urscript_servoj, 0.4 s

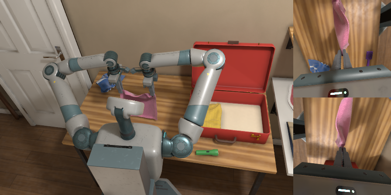R joints 128 23 -97 117 120 -83 4, 450 -46 998, 8 -1 -100, 99 -7 8, 3. L joints 118 39 -86 121 115 -96 -10, 466 154 999, 8 -1 -100, -99 7 -8, 9. Torso joints 523. Base. Camera -574 -287 2050, 67 18 -72, 15 -98 -11
servoj([2.2285, 0.4076, -1.6959, 2.0451, 2.0919, -1.4512, 0.0677]) # right
rq_move(248) # right
servoj([2.0544, 0.6790, -1.5032, 2.1127, 2.0088, -1.6716, -0.1707]) # left
rq_move(238) # left
set_torso([0.523])
set_base([0.000, 0.000, 0.0000])

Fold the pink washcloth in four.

servoj([2.1699, 0.4166, -1.7115, 2.0304, 2.0895, -1.4408, 0.0389]) # right
rq_move(252) # right
servoj([2.0036, 0.6752, -1.5240, 2.0896, 2.0040, -1.6673, -0.1950]) # left
rq_move(239) # left
set_base([0.000, 0.000, 0.0003])
